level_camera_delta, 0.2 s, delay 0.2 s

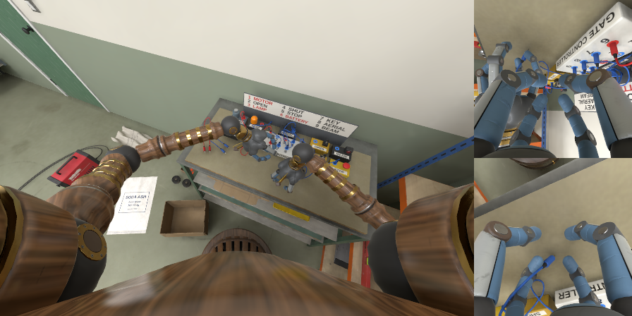R 258 852 350, -1 100 0, 0 0 100, 58, tips 0 -39 179, 39 0 179, 0 39 179, -38 0 179. L 171 737 460, 70 71 0, -51 50 71, 34, tips 0 27 179, 27 0 179, 0 -27 179, -27 0 179. Base. Head 0 60. Camera 919, 0 87 50, 100 0 0

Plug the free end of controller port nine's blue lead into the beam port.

R500481500500500500499t500500499i500500500m500500500r499500500 L500500500500500500501t500500500i500500500m500499500r500500500 B500500500 E501500
